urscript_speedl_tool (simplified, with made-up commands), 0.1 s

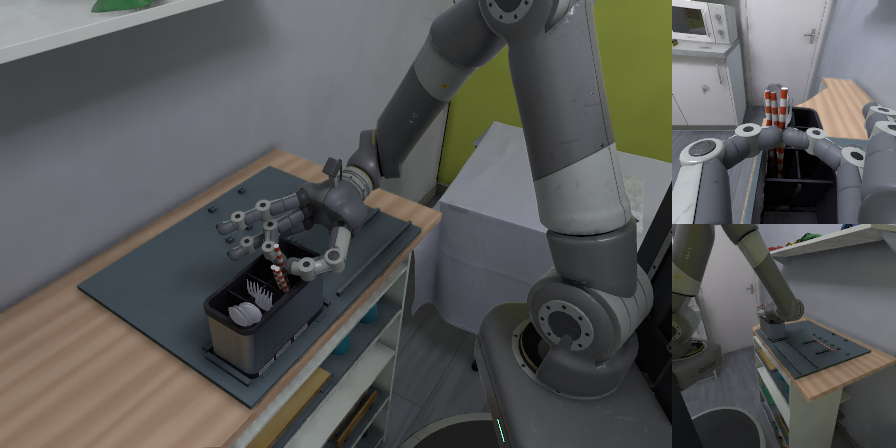R -69 524 584, -57 25 -78, -82 -5 58, 0, tips 0 -14 158, 30 101 174, 0 8 160, -30 95 176. Base. Camera 681, 1 60 80, 100 -2 0

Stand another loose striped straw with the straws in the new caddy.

speedl(in_tool([-0.003, -0.002, -0.009, 0.00, 0.00, 0.00]), a=5)
rq_move(255)
set_thumb([0.000, -0.027, 0.019])
set_index([0.000, 0.000, 0.000])
set_middle([0.000, 0.034, 0.023])
set_ring([0.000, 0.000, 0.000])
set_base([0.000, 0.000, 0.00])
